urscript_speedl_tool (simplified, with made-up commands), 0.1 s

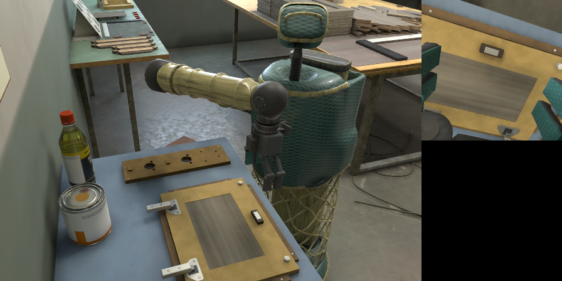R 139 598 783, -1 100 0, 30 0 -95, 112. Base. Camera 778, 0 53 85, 100 0 0

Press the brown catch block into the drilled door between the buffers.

speedl(in_tool([0.011, 0.003, -0.093, 0.00, 0.00, 0.00]), a=5)
rq_move(1)
set_base([0.000, 0.000, 0.00])
